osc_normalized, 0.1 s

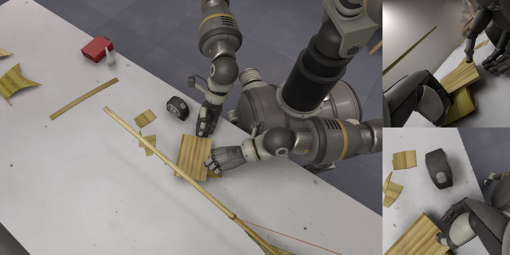R 493 210 781, 35 78 -52, -3 -54 -84, 23, tips 12 22 104, 18 57 105, 4 57 105, -11 58 102, -23 60 92. L 478 306 767, 41 1 -91, -91 -3 -41, 0, tips 18 -37 67, 16 -33 101, 5 -36 62, -8 -33 55, -18 -32 50. Camera 578 566 1466, -8 -48 -87, -99 14 1

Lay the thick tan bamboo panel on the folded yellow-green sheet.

[-0.024, -0.025, 0.046, 0.018, 0.011, 0.002, -0.07, 0.000, -0.006, 0.000, 0.000, 0.000, 0.000, 0.001, 0.015, -0.001, 0.000, 0.019, -0.001, 0.000, 0.007, 0.000, 0.000, 0.000, 0.000, 0.000, 0.000, 0.000, 1.00, 0.000, 0.000, 0.000, 0.000, 0.000, 0.000, 0.000, 0.000, 0.000, 0.000, 0.000, 0.000, 0.000, 0.000, 0.000]
